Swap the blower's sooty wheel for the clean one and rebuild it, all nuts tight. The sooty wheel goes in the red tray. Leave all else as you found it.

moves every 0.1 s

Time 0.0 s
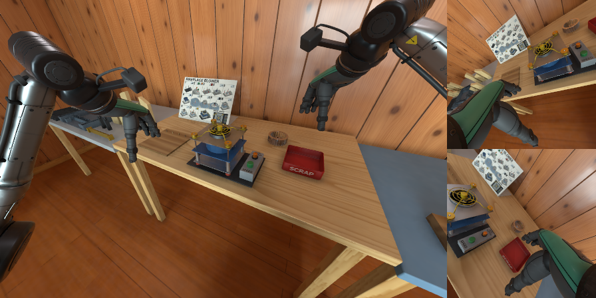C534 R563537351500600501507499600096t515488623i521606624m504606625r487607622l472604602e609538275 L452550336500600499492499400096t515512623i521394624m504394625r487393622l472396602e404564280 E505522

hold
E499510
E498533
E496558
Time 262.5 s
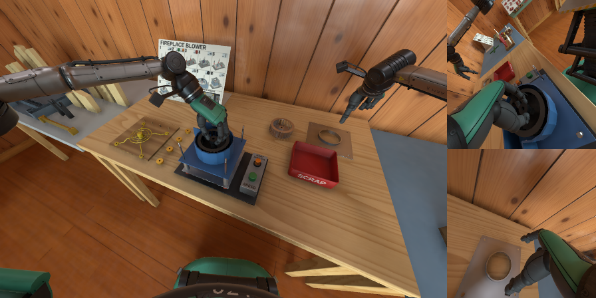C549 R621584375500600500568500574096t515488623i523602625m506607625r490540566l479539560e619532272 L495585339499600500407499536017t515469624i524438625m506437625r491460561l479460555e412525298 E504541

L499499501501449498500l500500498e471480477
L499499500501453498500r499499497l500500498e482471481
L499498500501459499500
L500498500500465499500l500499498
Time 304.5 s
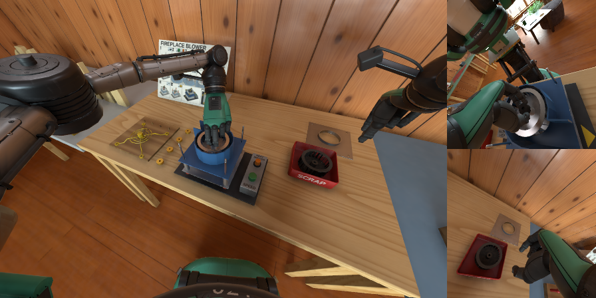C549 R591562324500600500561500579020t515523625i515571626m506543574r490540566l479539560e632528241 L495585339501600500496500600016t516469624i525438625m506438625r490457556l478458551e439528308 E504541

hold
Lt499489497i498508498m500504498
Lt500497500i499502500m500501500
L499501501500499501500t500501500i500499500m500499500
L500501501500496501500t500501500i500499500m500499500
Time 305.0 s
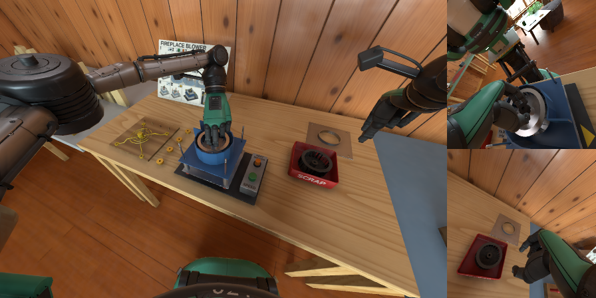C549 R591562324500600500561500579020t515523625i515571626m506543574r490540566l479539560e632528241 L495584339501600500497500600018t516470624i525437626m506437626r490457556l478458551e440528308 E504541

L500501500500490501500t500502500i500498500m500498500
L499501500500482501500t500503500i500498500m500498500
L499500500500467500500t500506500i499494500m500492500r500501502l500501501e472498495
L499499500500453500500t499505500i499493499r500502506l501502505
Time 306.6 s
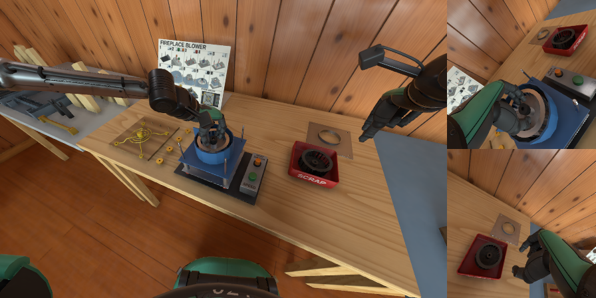C549 R591561324500600500561500579020t515523625i515571626m506543574r490540566l479539560e632528240 L495584339500600499437499423033t515477624i524429625m506429626r490460566l479461559e403511288 E504541

L500500501500458500500
L500499501500452500500
L501499500500446500500
L501499499500444500500e544495524
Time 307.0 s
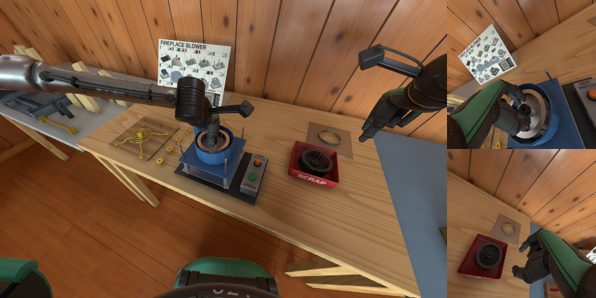C549 R591561324500600500561500579020t515523625i515571626m506543574r490540566l479539560e632528241 L495584339501600499505499400033t515477624i524429625m506429626r490460566l479461559e412513295 E504541

L501500500500444500500
L500500500500444501500e552496520
L500501499499443501500e551500516
L500500498499443501500e548499511
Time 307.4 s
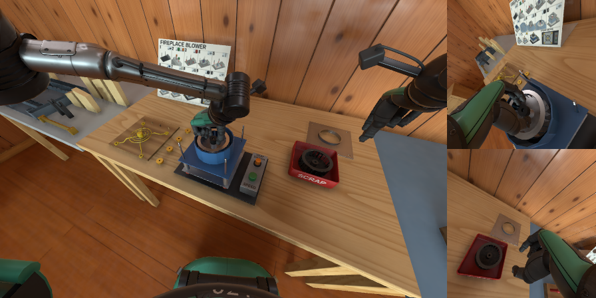C549 R591561324500600500561500579020t515523625i515571626m506543574r490540566l479539560e632528240 L495584339501600501577500437033t515477624i524429625m506429626r490460566l479461559e432511303 E504541

L501500498498452500500e539493505
L501498499499474500500
hold
hold
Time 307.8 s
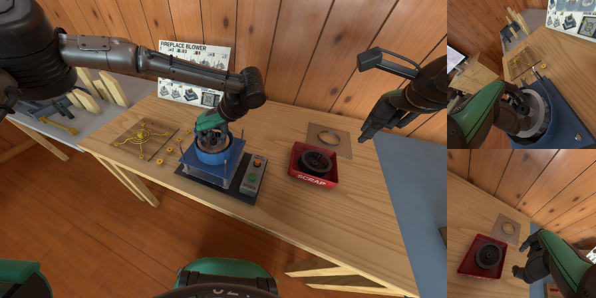C548 R591562324500600500561500579020t515523625i515571626m506543574r490540566l479539560e632528241 L495585339500600501594500466033t515477624i524429625m506429626r490460566l479461559e442511305 E504541

hold
L500500499t500496500i500505500m500505500
hold
Lt500496500i500505500m500506500
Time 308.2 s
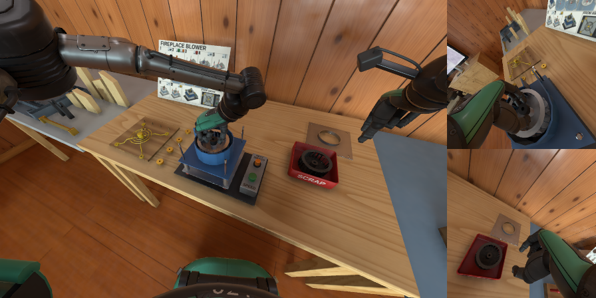C549 R591562324500600500561500579020t515523625i515571626m506543574r490540566l479539560e632528241 L495585339500600500594500465025t515474624i524434625m506434626r490460566l479461559e442511305 E504541

Lt500496500i500505500m501506500
L500500500500501500500i500505500m501506500
L500500500500503500500t500501500i500505500m500506500
L500500500500509500500t500497499i500502499m500503498
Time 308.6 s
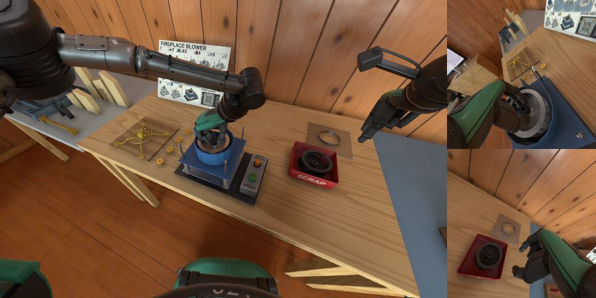C548 R591562324500600500561500579020t515523625i515571626m506543574r490540566l479539560e632528241 L495585339500600500593500462020t516473624i524438626m506438626r490460566l479461559e442511305 E504541

L501500500500518500500t500489497i499505498m499505497r500500498l500500498
L501500500500534501500t501481495i499507497m499508496r500500497e480491494
L500499500500548501500t501480494i498509497m499509496l501500497
L500499500500554500500i498510497m500510496r500500497e457491486
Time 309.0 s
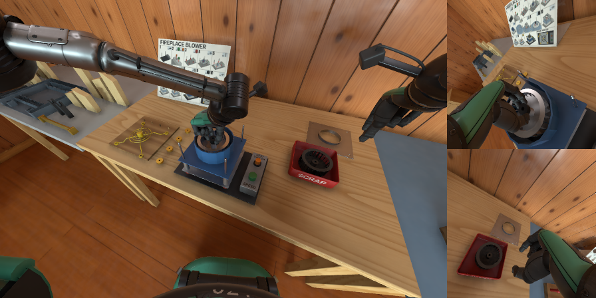C549 R591561324500600500561500579020t515523625i515571626m506543574r490540566l479539560e632528240 L495584339500600499558500419017t515470624i523437625m505439625r490460563l479461557e433507302 E504541

L500499501501555500500r500500497l501499498
L500499500501556500500l501499498e453499480
L500499500500556500500t502481494r500500497l500500498
L500499500500555500500i499510497l500500498e459508478
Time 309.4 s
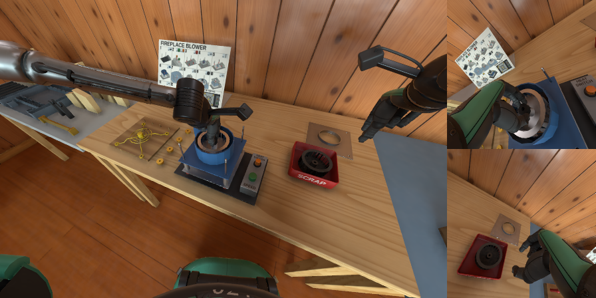C549 R591562324500600500561500579020t515523625i515571626m506543574r490540566l479539560e632528240 L495585339499600499478499402017t515470624i523438625m506439625r490460560l479460554e414507294 E504541

L500499500500552500500e471503481
L500499500500546500500r500499498l500499498
L500499500500539500500
L500499500500535499500
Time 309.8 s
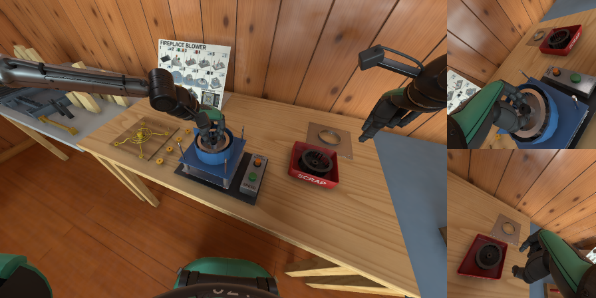C549 R591562324500600500561500579020t515523625i515571626m506543574r490540566l479539560e632528240 L495585339499600499423499436017t516470624i524438625m506439625r490459558l479459552e404509288 E504541

L500499501500535499500r500499499l500499499e492524502
L499500501501536500500
L499500500501537500500
L500500500500542501500t500482494m500508496r499499499
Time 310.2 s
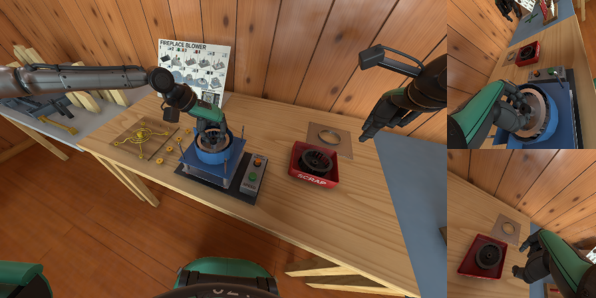C549 R591562324500600500561500579020t515523625i515571626m506543574r490540566l479539560e632528240 L495585339500600500401500485017t517470624i524437626m506440625r490459557l478458551e403519290 E504541

L500500500500549501500e521520519
L499500500500553501500
L500500500500555501500e540512525
L500501500500556501500
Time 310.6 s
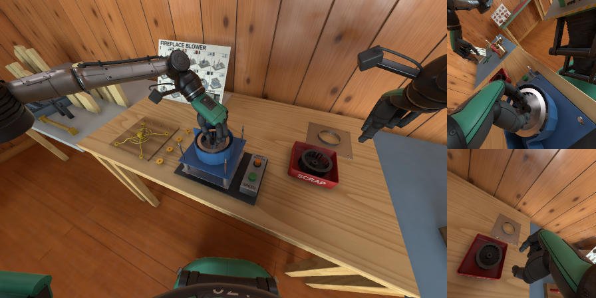C549 R591562324500600500561500579020t515523625i515571626m506543574r490540566l479539560e632528241 L495585339501600501414500551017t516470624i524437626m506439625r490458556l478458551e415527299 E504541

L500501500500557502500e551503521
L499500500500557502500
L499500500500556502500
L499500500500542502500e537498507
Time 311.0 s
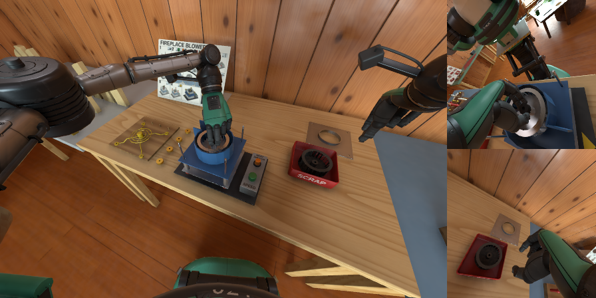C549 R591562324500600500561500579020t515523625i515571626m506543574r490540566l479539560e632528241 L495585339502600499488501599017t516470624i524437626m506439625r490458556l478458551e435529307 E504541

L499500500501520503500
hold
hold
Lt499483494m499507497r500499499
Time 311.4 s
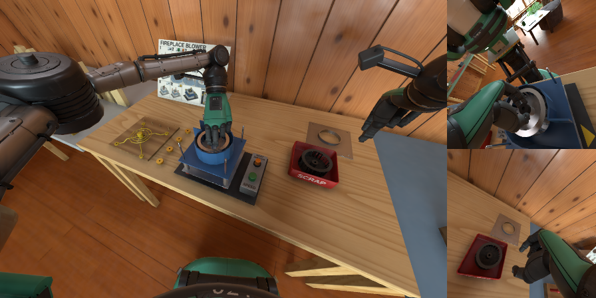C549 R591562324500600500561500579020t515523625i515571626m506543574r490540566l479539560e632528241 L495585339500600500497500600017t516470624i524437626m506439625r490458556l478458551e440528308 E504541

Lt500492498i499505499m500504499r500499500
L499500500500499500500t501500500i500499500m501500500r500501500
Lt501501500m501499500r500501500
L499501501500497500500t500501500i500498500m500498500
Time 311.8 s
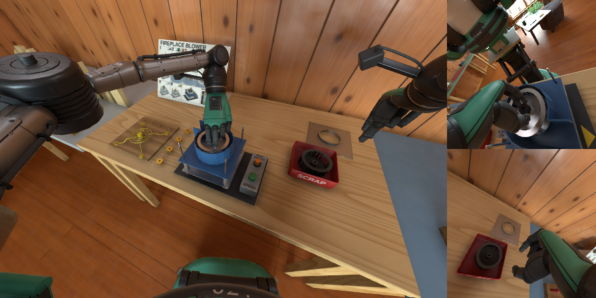C549 R591562324500600500561500579020t515523625i515571626m506543574r490540566l479539560e632528241 L495585339500600500496500600020t516472624i524436626m507438625r490458556l478458551e439528308 E504541

L499500501500491500500t500502500i500498500m500498500
L499500500500482500500t500503500i500497500m500497500
L499500500500467500500t500506500i500494499m500492499r500501504l500500502e472500494
L499500500500452499500t499504500m499492499l501502505
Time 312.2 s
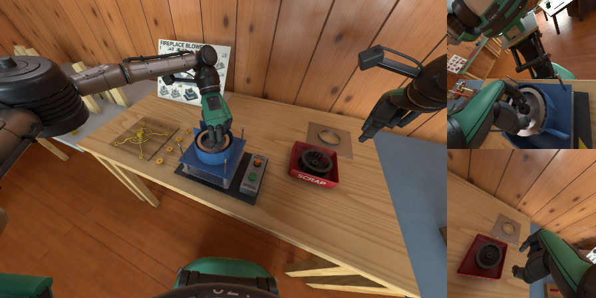C549 R591562324500600500561500579020t515523625i515571626m506543574r490540566l479539560e632528240 L495585339500600500468500595027t516475624i524432626m507433625r490459557l478458552e433528306 E504541

L499499500500445499500i500497500m500495500r500501507l500501503e450497484
L499499499500444499500l501502505
L500498499500444498500r500500504e452492476
L500498500500445498500m500501500r500500502
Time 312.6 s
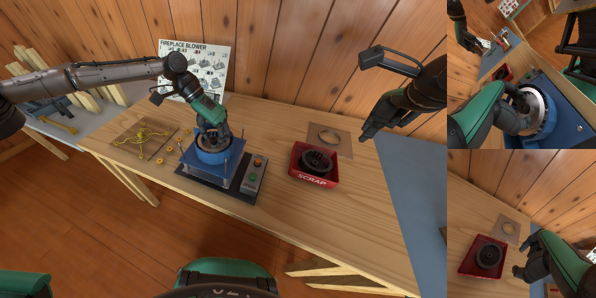C549 R591562324500600500561500579020t515523625i515571626m506543574r490540566l479539560e632528240 L495585339499600500405499531034t515477624i524429626m507428625r490460564l479461558e413526298 E504541

L500498500500449498500r500500502l500500502e467484476
L500499499501453499500e480475481
L501499499501457499500e488469485
L501498499501462499500
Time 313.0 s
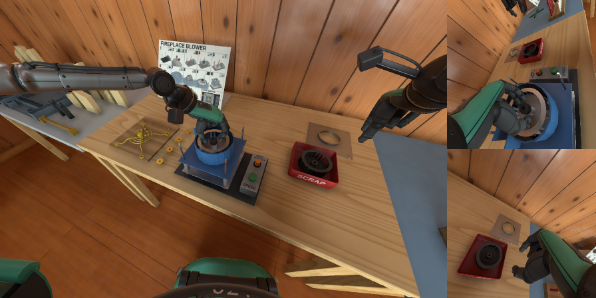C548 R591562324500600500561500579020t515523625i515571626m506543574r490540566l479539560e632528241 L495585340499600500407499464033t515477624i524429626m507429625r490460566l478461559e403517290 E504541

L500499498500465499500
R500500500 L500501498500465499500e501490497
L501500499500463499500e501508503
L501500500500460499500e502519509
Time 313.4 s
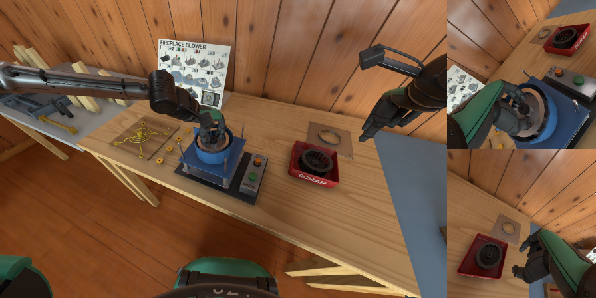C549 R591561324500600500561500579020t515523625i515571626m506543574r490540566l479539560e632528241 L495585339500600499433499426033t515477624i524429626m507429625r490460566l478461559e403512288 E504541

L500498501500456500500
L500499500500450500500
L501499500500445500500
L502500500500444500500e546495525
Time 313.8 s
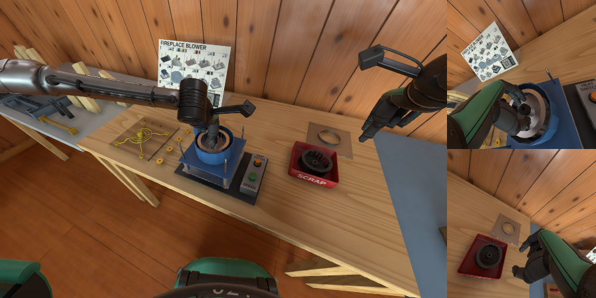C549 R591562324500600500561500579020t515523625i515571626m506543574r490540566l479539560e632528241 L495585339501600500509500400033t515477624i524429626m507429625r490460566l478461559e412515296 E504541

L501500500500444500500e551492522
L500500499499444501500e551494518
L500499499499444501500
L500500498499444501500e549496510
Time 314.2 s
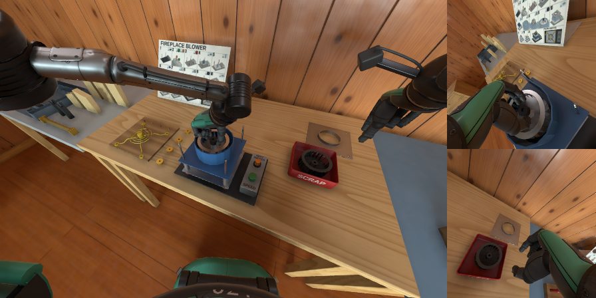C549 R591562324500600500561500579020t515523625i515571626m506543574r490540566l479539560e632528241 L495585339501600501580500440033t515477624i524429626m507429625r490460566l478461559e433514304 E504541

L501501498499456500500e539487504
L501499499499478500500
hold
hold
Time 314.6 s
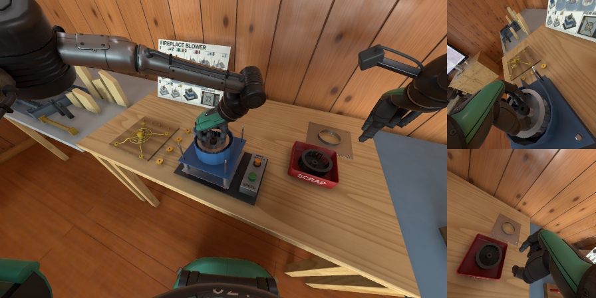C549 R591562324500600500561500579020t515523625i515571626m506543574r490540566l479539560e632528241 L495585339500600500594500466033t515477624i524429626m507429625r490460566l478461559e442510305 E504541

hold
Lt500496500i500506500m500505500
hold
Li500506500
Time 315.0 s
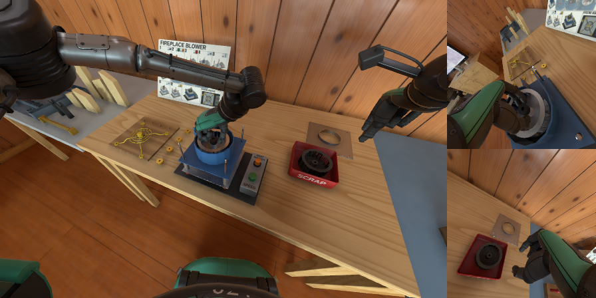C549 R591562324500600500561500579020t515523625i515571626m506543574r490540566l479539560e632528240 L495585339500600500594500465025t515474624i524434626m507433625r490460566l478461559e442510305 E504541

Lt500497500i500506500m500505500
L500499500500501500500t500497500i500506500
L500499500500504500500t500497500i500506499m500505500
L500500500500510500500t500499500i499501499m500499500
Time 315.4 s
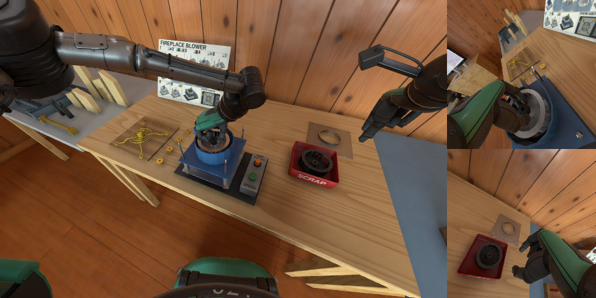C549 R591562324500600500561500579020t515523625i515571626m506543574r490540566l479539560e632528240 L495585339500600500592500461020t515472624i525439626m507437626r490460566l478461559e442510305 E504541

L500500500500518501500t500494498i499505498m500503498r500500499e491494497
L500500499500533501500t501486496i498508498m499507497r500500497l501500497
L500499499500547500500t501481494i498511497m499510496e468489490
L500499499500554500500r500500497
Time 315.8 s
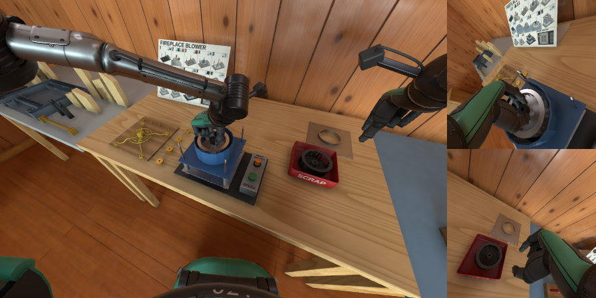C549 R591562324500600500561500579020t515523625i515571626m506543574r490540566l479539560e632528240 L495585339500600499566500425017t516471624i524439626m506438625r490460564l479461557e433507302 E504541

L499499499501556500500i498511497r500500497l501500498e455495483
L499499499501556500500l501500498
L499499500500556500500t500482494i498511496r500500497l500500498e452506478
L499499500500555500500l500500498
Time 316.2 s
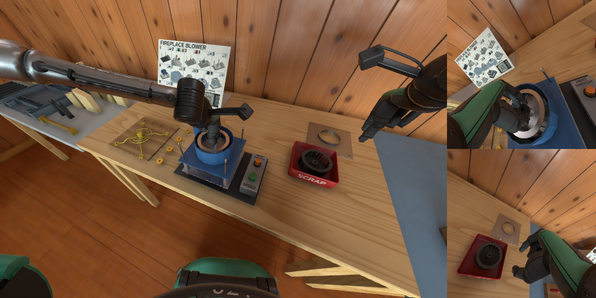C549 R591562324500600500561500579020t515523625i515571626m506543574r490540566l479539560e632528240 L495585339499600499479499402017t516471624i523440626m506438625r490460560l479461555e414507294 E504541

L499499499501553500500r500499497l500500498e469503480
L498499500501546500500
L498499501500539500500r500499498l500499498
L499499502500535500500
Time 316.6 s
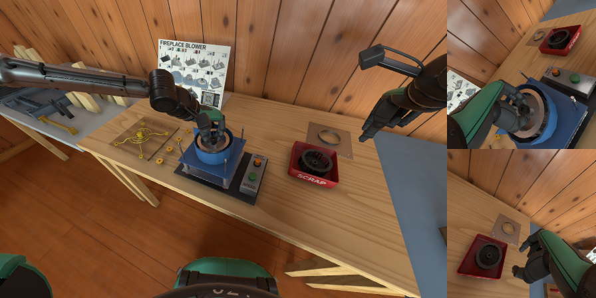C549 R591562324500600500561500579020t515523625i515571626m506543574r490540566l479539560e632528241 L495585339499600500423499436017t516470624i523440626m506438625r490459558l479460552e404509288 E504541

L499499502500535499500e492524502
L498499502500536499500r500499499l500499499
L498499502500537500500
L499500502500541500500
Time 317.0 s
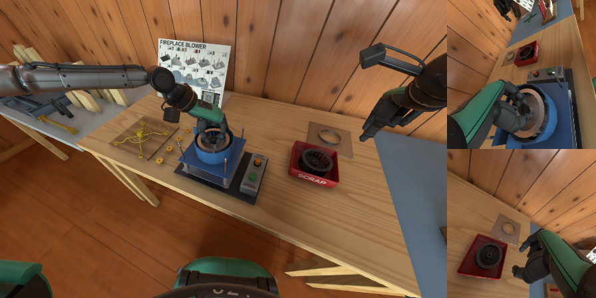C549 R591561324500600500561500579020t515523625i515571626m506543574r490540566l479539560e632528241 L495585338499600500401499486017t516470624i523439626m506438625r490458557l478459551e403518290 E504541

L499500502499548500500t498482495r499499499l500499500e521520519
L499500502499553500500
L500500502500555500500
L501500502500555501500e547509525
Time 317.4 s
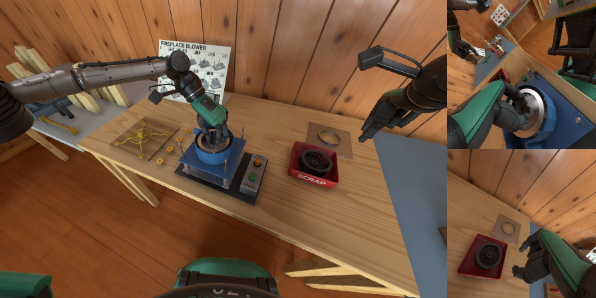C548 R591562324500600500561500579020t515523625i515571626m506543574r490540566l479539560e632528241 L495585339500600501414500551016t516470624i523439626m506438625r490458556l478458551e414527300 E504541

L501500502499556501500
L502501502499556501500e554502518
L502501501500556501500
L502500501500542501500
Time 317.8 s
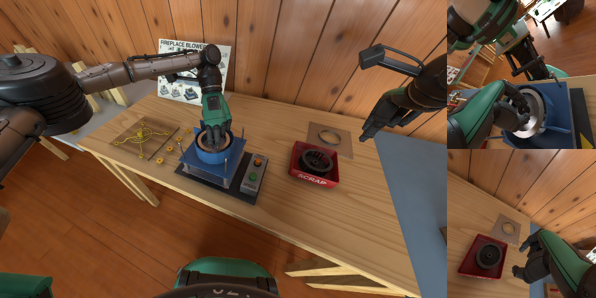C549 R591561324500600500561500579020t515523625i515571626m506543574r490540566l479539560e632528241 L495585339501600501480500598016t516470624i524439626m506438625r490458556l478458551e435528307 E504541

L502500501499519501500
L502500500500505501500
hold
Lt498483494i499510497m500508497r500499500
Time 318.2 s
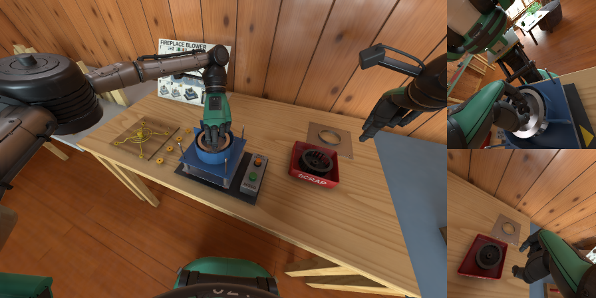C549 R591561324500600500561500579020t515523625i515571626m506543574r490540566l479539560e632528241 L495584339500600500498500600016t516470624i524439626m506438625r490458556l478458551e440528308 E504541

Lt499492498i499505499m500504499
L502500500500499500500t500501500i499500500m499500500r500501500
L502500500500498500500i499499500m500499500r500501500
Lt500501500i500498500m500498500
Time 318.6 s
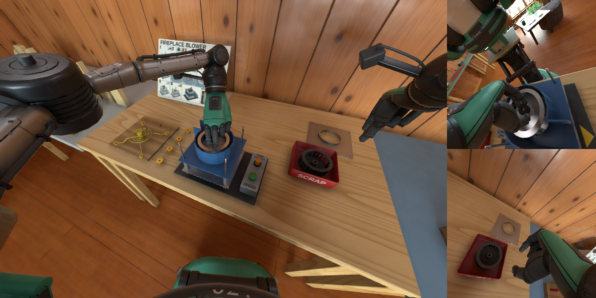C549 R591561324500600500561500579020t515523625i515571626m506543574r490540566l479539560e632528241 L495584339500600500496500600020t516472624i523437626m506436625r490458556l478458551e439528308 E504541

L502500500499493500500t499502500i500498500m500498500
L501500500499486500500t499503500i500497500m500497500e491499498
L500500500500473500500t499507500i500492499m500495500r500502502l500500502
L499500500500457499500t500505500i500492499m501495500r500501506l501502505e463499492
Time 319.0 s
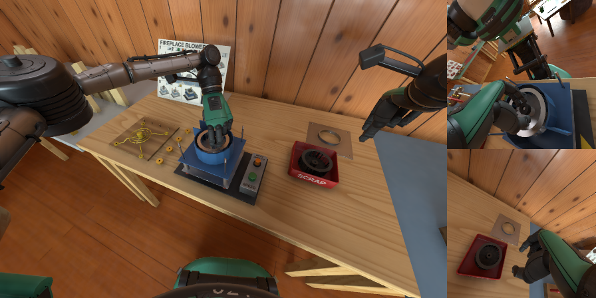C549 R591561324500600500561500579020t515523625i515571626m506543574r490540566l479539560e632528240 L495585339500600500475500597027t515475624i524433626m506433625r490459557l478458552e435528307 E504541

L498500500500447499500t500502500i500495499r500500505l501503504
L498499500500444499500i500499500r500500504l501502505e449496481
L499498500500444499500i500501500m500499500r500500502l500500503
L500498500500444498500r500500502e456488475
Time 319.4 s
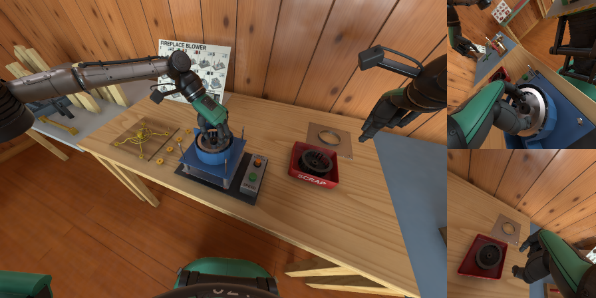C549 R591562324500600500561500579020t515523625i515571626m506543574r490540566l479539560e632528240 L495585339499600500408499539033t515477624i524429625m507429625r490459563l478460558e415527299 E504541

L500499499500447498500r500500502l500500502
L500499499500451498500r500500502
L500499500500455499500r500500502e484472483
L500499500501460499500
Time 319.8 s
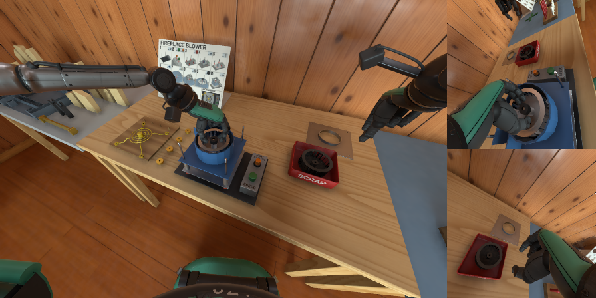C549 R591561324500600500561500579020t515523625i515571626m506543574r490540566l479539560e632528240 L495585339499600499405499470033t515477624i524429625m506429625r490459565l478461559e404518291 E504541

L500499499501464499500
L500499498500466499500e502482495
L500499499499466499500
L500500500500464500500
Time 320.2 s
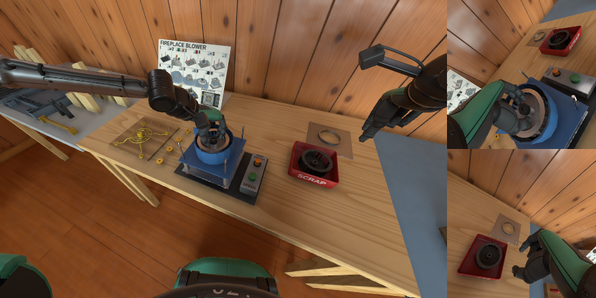C549 R591561324500600500561500579020t515523625i515571626m506543574r490540566l479539560e632528241 L495585339500600499432499427033t515477624i524429625m506429625r490459565l478461559e404509288 E504541

L501500500500462500500
L501499500500456500500
L501499500500449500500
L500500500500445500500e542491521
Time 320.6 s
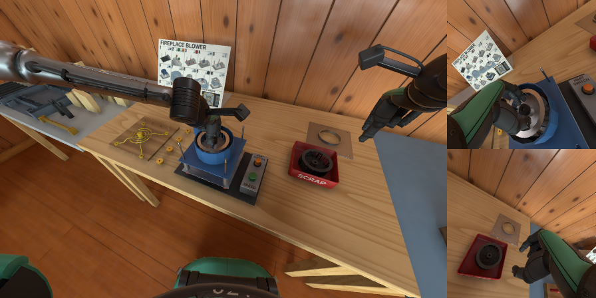C549 R591561324500600500561500579020t515523625i515571626m506543574r490540566l479539560e632528241 L495585339500600499484499401033t515477624i524429625m506429625r490459565l478461559e413507293 E504541

L500500500500444500500
L501500500500443500500e550499520
L501500499499443500500
L500500499499444501500e545508514
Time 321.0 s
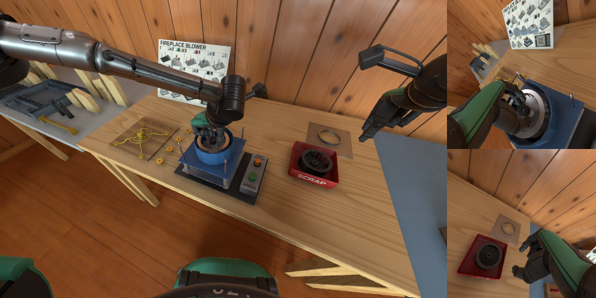C549 R591562324500600500561500579020t515523625i515571626m506543574r490540566l479539560e632528241 L495585339501600501570500429033t515477624i524429625m506429625r490459565l478461559e432506302 E504541

L500501499498445501500
L500500498499462500500
L500500498499485500500
hold
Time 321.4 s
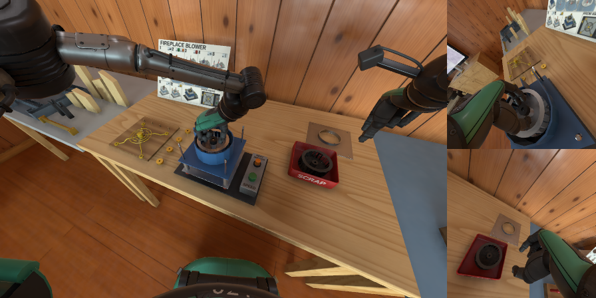C549 R591562324500600500561500579020t515523625i515571626m506543574r490540566l479539560e632528240 L495585339500600501594500466033t515477624i524429625m506429625r490459565l478461559e442510305 E504541

L500500499
hold
hold
Lt500496500i500504500m500504500
